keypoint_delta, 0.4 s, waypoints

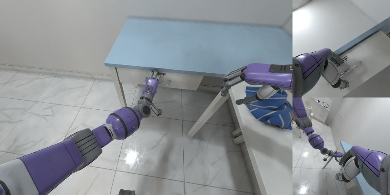R 256 294 215, -14 98 11, -77 -18 62, 30, tips 15 24 124, 21 69 125, 4 70 125, -12 70 121. L 60 534 489, 26 57 78, -17 82 -55, 64, tips 15 -10 124, 21 -84 125, 4 -94 126, -13 -94 122. Base. Head 9 54. Camera 1266, 0 81 58, 100 0 0

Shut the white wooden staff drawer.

R500500500504501498497500504t500500500i500500500m499500500r499499501 L485473469498506495502500502t500500500i500500500m499495500r501509500
